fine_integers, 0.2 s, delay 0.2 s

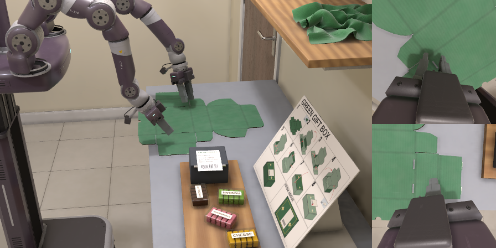R 512 -175 914, 58 2 -81, 18 -98 10, 0. L 606 103 906, 19 -27 -94, -72 -70 5, 30. Base. Camera 460 -1665 1768, 7 87 -49, 100 -9 -2
51168,-17500,91398,29363,3190,9427,0,60565,10340,90559,27072,-11305,4258,3000,0,0,0

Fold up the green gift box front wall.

42932,-12850,90562,28883,6355,12146,0,58712,2647,90670,21521,-17699,4651,5956,3,-20,-1
